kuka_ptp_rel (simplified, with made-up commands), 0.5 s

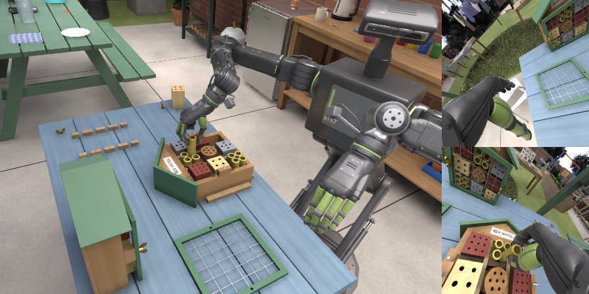R joints 102 72 -98 123 59 -82 84, 465 -325 152, 5 6 -100, 88 -48 1, 20, tips 17 30 125, 21 65 126, 4 64 125, -10 40 66, -21 39 59. L joints 108 45 -84 109 -105 87 -117, 500 161 267, 0 0 -100, -100 0 0, 96, tips 15 12 123, 21 -106 124, 4 -106 125, -13 -107 122, -28 -104 102. Torso joints 356. Base. Camera 1025 323 771, -59 -55 -60, -72 69 8

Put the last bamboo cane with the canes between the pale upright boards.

R: PTP_REL {A1 -5.88, A2 0.35, A3 -2.30, A4 0.62, A5 -6.58, A6 3.92, A7 4.03}
R: GRIP(4.5)
L: PTP_REL {A1 -0.03, A2 -0.06, A3 -0.02, A4 -0.10, A5 -0.02, A6 -0.03, A7 -0.04}
